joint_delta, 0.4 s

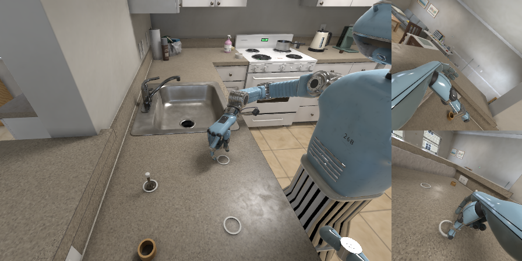R joints 17 62 -15 127 72 -51 13, 442 -119 41, -12 25 -96, 79 61 6, 34, tips 16 49 128, 16 129 127, 7 69 82, -9 63 71, -21 60 63. L joints -19 73 46 125 77 -36 97, 483 357 328, 49 -86 -16, -86 -50 5, 108, tips 16 -23 126, 25 -155 127, 7 -155 127, -11 -156 122, -28 -156 103. Torso joints 400. Camera 595 399 557, -7 -79 -60, -100 9 0

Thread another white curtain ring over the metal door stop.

R491495495505486505503499t500501501i500500500m500499500r500500500l500500500
